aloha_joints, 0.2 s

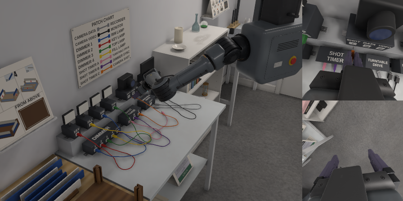R joints 83 69 -102 88 -71 -2 109, 448 -489 176, 0 0 -100, 0 -100 0, 94. L joints 19 58 -37 94 -30 -52 102, 560 477 137, 57 33 -75, 50 -86 0, 10. Torso joints 538. Base. Camera -1008 1194 1126, 76 -40 -51, -47 -88 0
[0.336, 1.021, -0.637, 1.632, -0.516, -0.907, 1.783, 0.11, 1.449, 1.208, -1.787, 1.539, -1.239, -0.033, 1.902, 1.00, 0.538, 0.000, 0.000, 0.000]

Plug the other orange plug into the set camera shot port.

[0.338, 1.021, -0.637, 1.627, -0.515, -0.903, 1.780, 0.00, 1.449, 1.207, -1.787, 1.539, -1.239, -0.033, 1.902, 1.00, 0.538, 0.000, 0.000, 0.000]
